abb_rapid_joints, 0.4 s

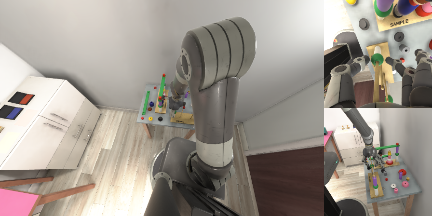R joints -49 26 -19 131 10 31 14, 395 204 124, -1 -1 -100, 99 -10 0, 44, tips 0 -36 176, 30 105 171, 0 32 178, -30 105 171. Torso joints 770. Camera 2 177 870, 46 15 -88, 31 -95 0
MoveAbsJ [-49.3,25.6,-19.4,131.1,10.1,30.5,13.6], vmax, fine, tool0;
g_MoveTo 44.3;
Set_thumb [0.0,-35.9,175.6];
Set_index [30.3,105.1,171.2];
Set_middle [0.0,31.7,178.2];
Set_ring [-30.3,104.9,171.4];
Set_torso [769.7];

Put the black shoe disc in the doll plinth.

MoveAbsJ [-49.8,24.7,-19.9,131.1,9.3,31.5,13.9], vmax, fine, tool0;
g_MoveTo 45.3;
Set_thumb [0.0,-36.2,175.5];
Set_index [30.3,123.8,158.4];
Set_middle [0.0,33.1,178.1];
Set_ring [-30.3,124.3,157.1];
